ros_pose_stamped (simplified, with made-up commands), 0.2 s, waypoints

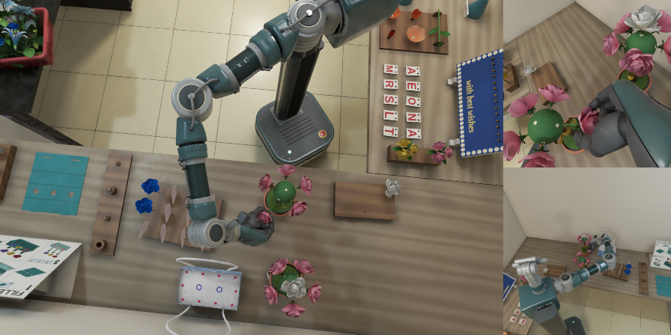R 418 -472 277, -37 66 -66, 93 20 -32, 14, tips 15 26 124, 15 65 125, 7 44 67, -10 42 60, -21 41 54. Base. Camera 467 -546 1238, -20 11 -97, 49 87 0
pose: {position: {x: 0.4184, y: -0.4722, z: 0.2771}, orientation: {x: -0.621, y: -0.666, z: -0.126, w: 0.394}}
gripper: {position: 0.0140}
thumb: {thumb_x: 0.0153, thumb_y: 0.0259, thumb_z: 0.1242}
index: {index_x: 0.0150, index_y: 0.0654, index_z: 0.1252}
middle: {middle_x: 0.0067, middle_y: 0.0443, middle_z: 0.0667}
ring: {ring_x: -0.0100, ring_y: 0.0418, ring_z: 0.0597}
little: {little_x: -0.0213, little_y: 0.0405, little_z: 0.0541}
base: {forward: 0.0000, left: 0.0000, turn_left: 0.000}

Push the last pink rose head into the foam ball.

pose: {position: {x: 0.4177, y: -0.4705, z: 0.2793}, orientation: {x: -0.638, y: -0.672, z: -0.117, w: 0.357}}
gripper: {position: 0.0003}
thumb: {thumb_x: 0.0153, thumb_y: 0.0293, thumb_z: 0.1235}
index: {index_x: 0.0157, index_y: 0.0609, index_z: 0.1243}
middle: {middle_x: 0.0066, middle_y: 0.0445, middle_z: 0.0667}
ring: {ring_x: -0.0100, ring_y: 0.0418, ring_z: 0.0592}
little: {little_x: -0.0208, little_y: 0.0405, little_z: 0.0541}
base: {forward: 0.0001, left: 0.0001, turn_left: 0.000}
